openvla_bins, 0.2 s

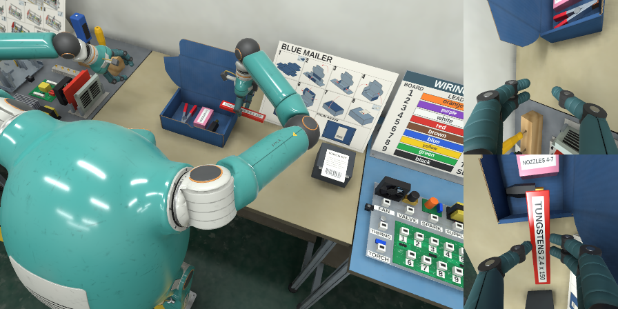R 35 -160 1114, -5 60 80, 39 -72 57, 25, tips 0 -21 145, 12 20 146, -12 20 146. L -374 -298 1126, 42 6 91, -31 95 8, 34, tips 0 26 145, 12 -25 147, -12 -25 146. Base. Camera 1734, 5 -59 -80

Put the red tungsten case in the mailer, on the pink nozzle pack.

94 121 134 129 125 126 20 128 128 128 128 128 128 128 128 128 128 128 128 128 128 128 68 128 128 128 128 128 128 128 128 128 128 128 128
